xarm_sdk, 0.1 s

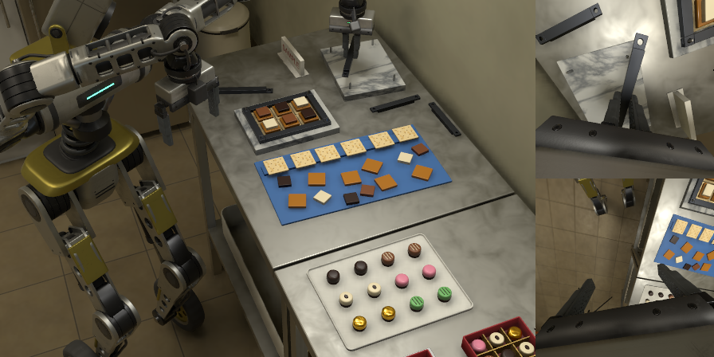R 403 21 314, 0 0 -100, 0 100 0, 110. L 274 661 91, 0 0 -100, -85 -53 0, 15. Base. Camera 1409 -709 1329, -53 49 -69, 71 71 -4
right.set_servo_cartesian([402.9, 21.3, 314.3, 180.0, 0.0, 180.0])
right.set_gripper_position(850)
left.set_servo_cartesian([274.3, 660.6, 91.1, -179.9, -0.2, -58.3])
left.set_gripper_position(118)
base.move(0.0, 0.0, 0.0)

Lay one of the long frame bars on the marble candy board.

left.set_servo_cartesian([265.1, 660.5, 87.1, -179.9, -0.2, -49.8])
left.set_gripper_position(0)
